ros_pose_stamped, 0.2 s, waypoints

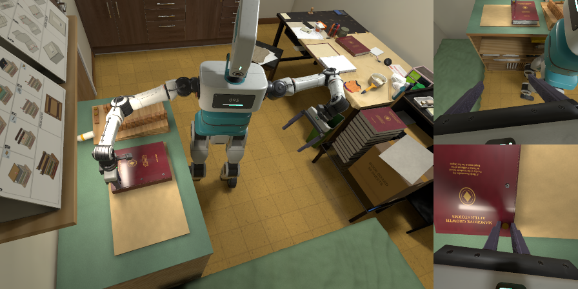R 434 -552 68, 0 0 -100, 99 15 0, 27. L 307 293 258, 13 -58 -80, -93 -35 10, 128. Base. Camera 986 -248 1151, -58 14 -80, 8 99 12
right_pose: {position: {x: 0.4341, y: -0.5525, z: 0.0676}, orientation: {x: 0.651, y: 0.759, z: 0.002, w: 0.000}}
right_gripper: {position: 0.0273}
left_pose: {position: {x: 0.3067, y: 0.2927, z: 0.2584}, orientation: {x: 0.789, y: -0.528, z: 0.229, w: 0.214}}
left_gripper: {position: 0.1280}
base: {forward: 0.0000, left: 0.0000, turn_left: 0.000}

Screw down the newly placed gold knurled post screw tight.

right_pose: {position: {x: 0.4340, y: -0.5524, z: 0.0672}, orientation: {x: 0.257, y: 0.966, z: 0.002, w: -0.001}}
left_pose: {position: {x: 0.3074, y: 0.2922, z: 0.2584}, orientation: {x: 0.790, y: -0.529, z: 0.228, w: 0.212}}
